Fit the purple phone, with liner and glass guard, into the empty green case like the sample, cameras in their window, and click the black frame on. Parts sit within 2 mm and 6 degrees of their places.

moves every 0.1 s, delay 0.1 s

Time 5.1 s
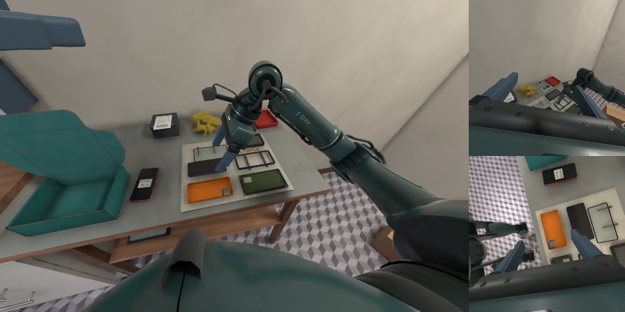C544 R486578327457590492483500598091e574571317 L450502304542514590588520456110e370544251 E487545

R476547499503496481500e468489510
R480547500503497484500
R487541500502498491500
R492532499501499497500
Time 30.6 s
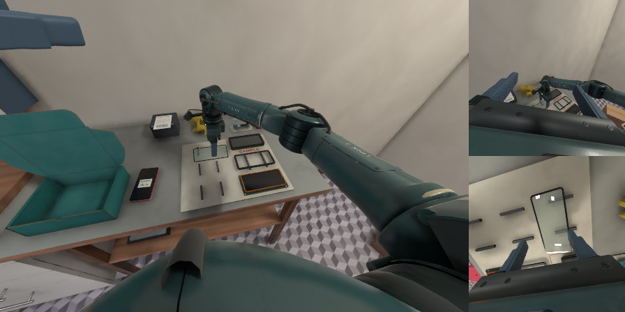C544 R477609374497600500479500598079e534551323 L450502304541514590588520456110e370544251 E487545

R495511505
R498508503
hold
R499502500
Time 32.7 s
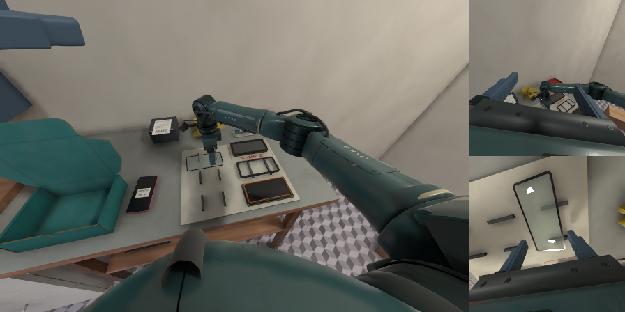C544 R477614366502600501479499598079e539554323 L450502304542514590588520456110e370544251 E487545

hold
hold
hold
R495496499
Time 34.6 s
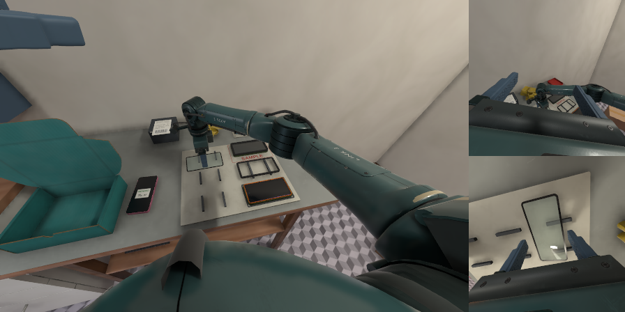C544 R469614364502600501477499597079e531554321 L450502304542514590588520456110e370544251 E487545

R500506500
R500506500
R500506500
R500506500
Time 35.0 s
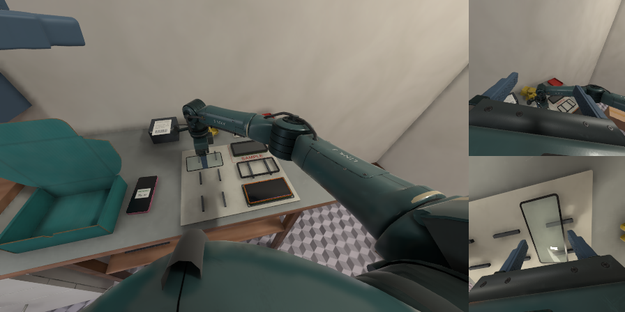C544 R469616364502600501477499597079e531555321 L450502304542514590588520456110e370544251 E487545

R500506500
R499505500
R499505500
R500506500
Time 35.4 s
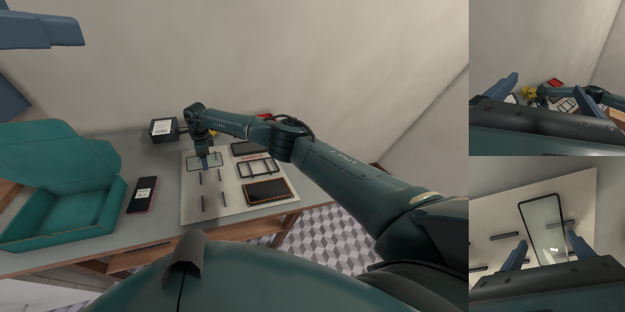C544 R469619364502600501477499597079e530556320 L450502304542514590588520456110e370544251 E487545

R500505500
R500503500500500500497
R499502502500500500496
R499502504
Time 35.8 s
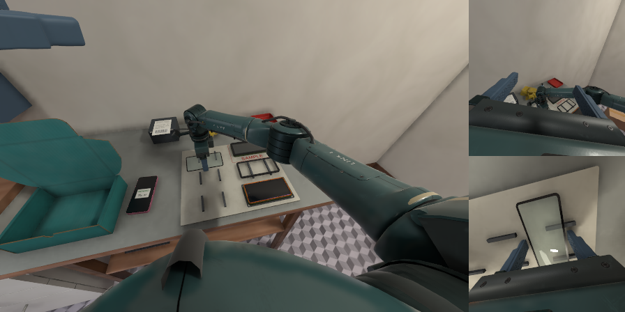C544 R469620364502600501477499597076e530557320 L450502304542514590588520456110e370544251 E487545

R498502506500500500497
R499502506500500500504
R499502504
hold
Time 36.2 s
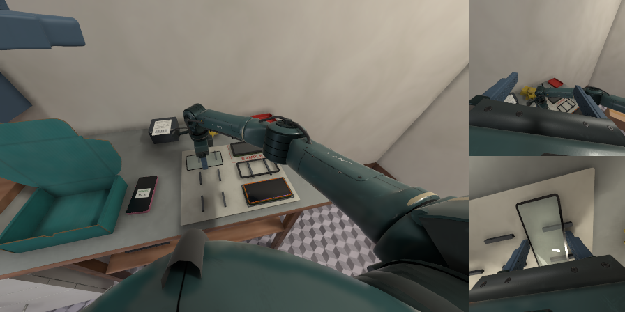C544 R469620365502600501477499597072e527556320 L450502304542514590588520456110e370544251 E487545

hold
hold
R500501499
R501499498
R501497498
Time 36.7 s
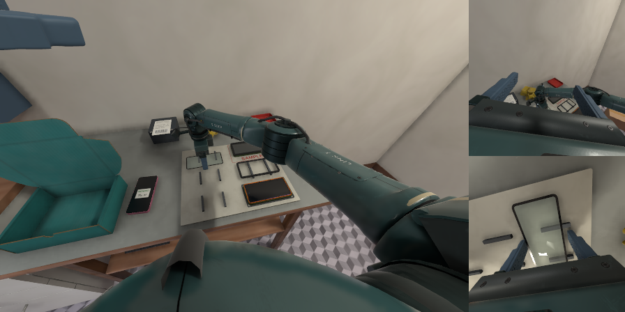C544 R469620366502600501477499597079e527556319 L450502304542514590588520456110e370544251 E487545

R500496499
hold
R500498500
hold
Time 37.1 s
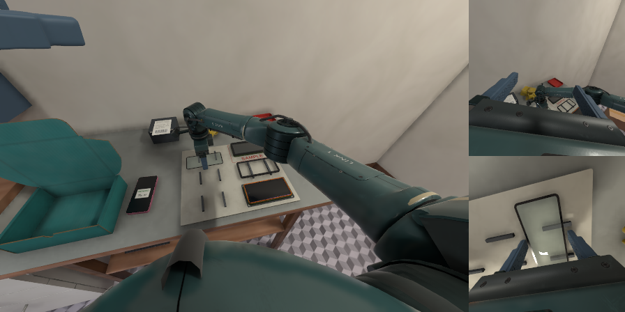C544 R469619365502600501477499597079e528556320 L450502304542514590588520456110e370544251 E487545

hold
hold
R500500500
R500500499500500501497
hold
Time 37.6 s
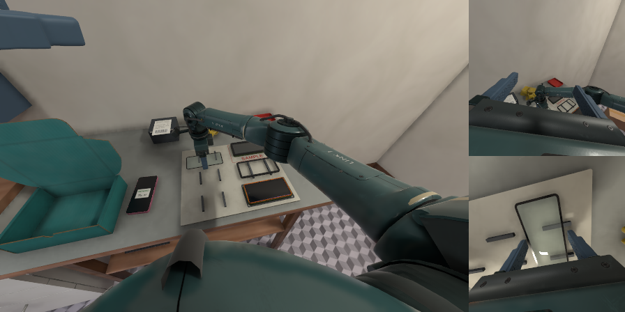C544 R469619365502600501477499597079e528555320 L450502304542514590588520456110e370544251 E487545

R500500500500500500496
hold
R500499500500500500497
hold
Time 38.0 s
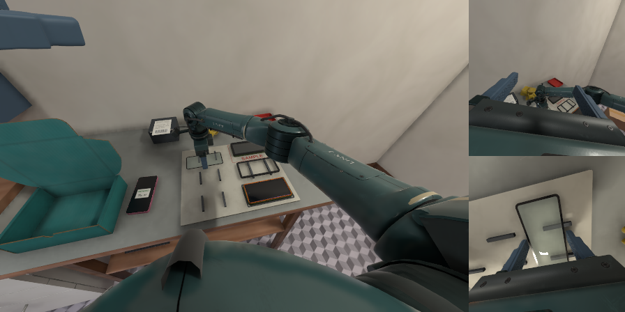C544 R469619365501600501477499597072e529556320 L450502304542514590588520456110e370544251 E487545

R500500500500500500497
hold
R500500500
R500499500
R500496500
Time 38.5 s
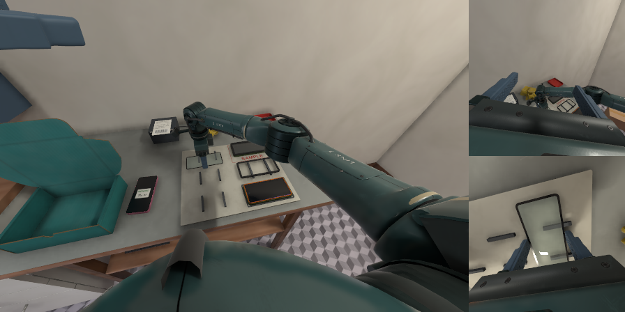C544 R469619365501600501477499597071e529555320 L450502304542514590588520456110e370544251 E487545

R500493500
R500492500
R500493500
R500495500
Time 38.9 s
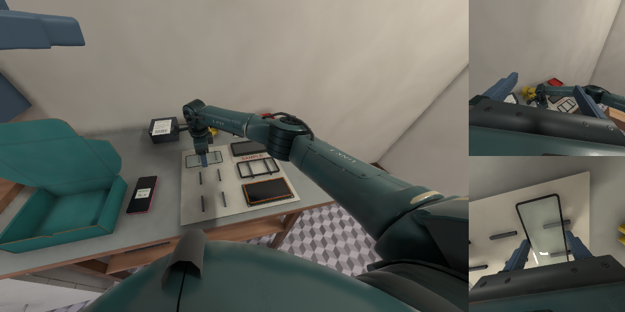C544 R469616365501600501477499597071e529554321 L450502304542514590588520456110e370544251 E487545

hold
hold
hold
R507494496
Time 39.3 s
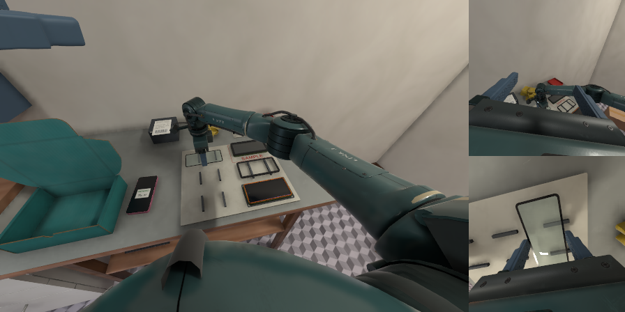C544 R469615365501600501477499597071e530554321 L450502304542514590588520456110e370544251 E487545

R516488491
R530486483499500500500
R541489475
R548492471
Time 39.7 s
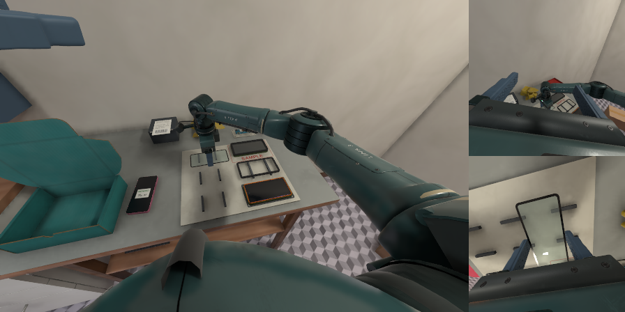C544 R478610360501600501477499597071e541553324 L450502304542514590588520456110e370544251 E487545

R549495470
R548498470
R548500471
R549502471
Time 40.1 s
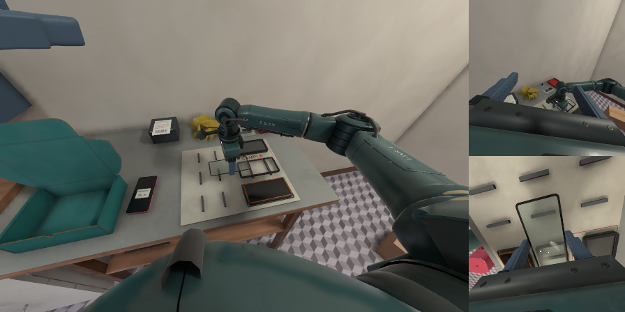C544 R498609347501600501477499597071e567554324 L450502304542514590588520456110e370544251 E487545

R549504471
R548506471499501499500
R545508472
R538510476
